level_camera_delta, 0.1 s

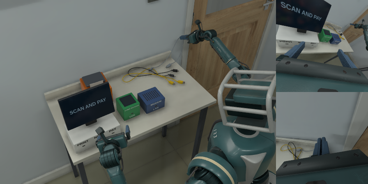R 268 1001 1583, -69 44 58, 66 3 75, 3. L -119 961 779, -1 41 91, 96 -25 13, 110. Base. Camera 1182, -1 68 73, 100 2 0

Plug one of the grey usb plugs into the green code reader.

R467472480500500501497 L500500500 B500500500
